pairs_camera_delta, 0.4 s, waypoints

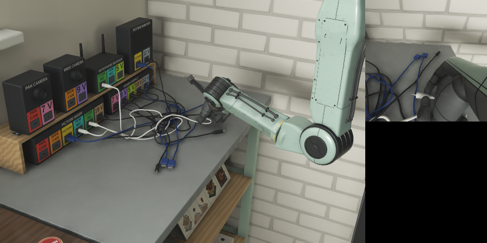R 77 -6 1527, -42 58 70, 66 -33 67, 0, tips 22 41 129, 25 66 130, 8 53 81, -14 50 72. Base. Camera 707, 2 -89 -46

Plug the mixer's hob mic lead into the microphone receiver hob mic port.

position x=-25 y=-45 z=-23 rotation rx=+0.1 ry=-1.1 rz=-0.5 thumb thumb_x=+0 thumb_y=+6 thumb_z=-2 index index_x=+1 index_y=-6 index_z=-2 middle middle_x=+0 middle_y=+0 middle_z=-3 ring ring_x=+0 ring_y=+1 ring_z=-3 | base forward=+0 left=+0 turn_left=+0.0
